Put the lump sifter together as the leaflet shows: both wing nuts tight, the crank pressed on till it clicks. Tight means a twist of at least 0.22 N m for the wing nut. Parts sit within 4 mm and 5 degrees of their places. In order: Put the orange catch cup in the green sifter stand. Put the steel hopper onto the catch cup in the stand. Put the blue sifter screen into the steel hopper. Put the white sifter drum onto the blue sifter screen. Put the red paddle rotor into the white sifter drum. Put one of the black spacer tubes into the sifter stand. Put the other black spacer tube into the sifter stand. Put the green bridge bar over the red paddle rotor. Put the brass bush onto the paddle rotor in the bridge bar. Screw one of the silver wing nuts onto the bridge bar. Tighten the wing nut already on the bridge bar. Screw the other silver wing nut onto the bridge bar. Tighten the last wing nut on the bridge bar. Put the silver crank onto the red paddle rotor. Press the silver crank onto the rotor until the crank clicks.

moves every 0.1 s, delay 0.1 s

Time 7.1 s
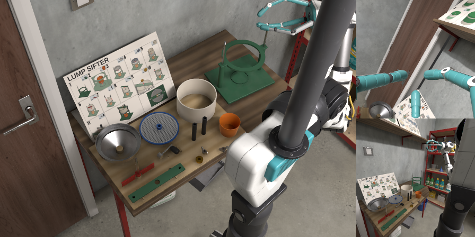C553 R563728507401507486486504599030t500479699i519511700m482511699e630801472

hold
hold
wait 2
R497497499498500500500
R492493502495500500500
R484488506489500499500e509491509
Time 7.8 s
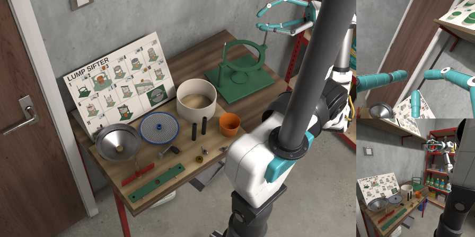C553 R563728506401507486487504599030t500479699i519511700m482511699e629800472

R475483511482499498500e514485513
R465480515475500497500e518479518
R455479518468500496500e520474521
R446481521462502495500e522469523
R439485524456503493500e524464525
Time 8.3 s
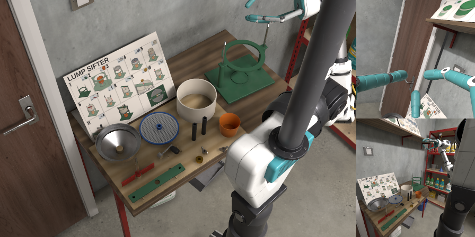C553 R552722511401506484486530595030t500479699i519511700m482511699e635794478

R434493527452505491500e525459525
R431503529448508490500e524456525
R431515531447511489500e524453523
R435527532446515488500e523453520
R442537534448517488500e521452518
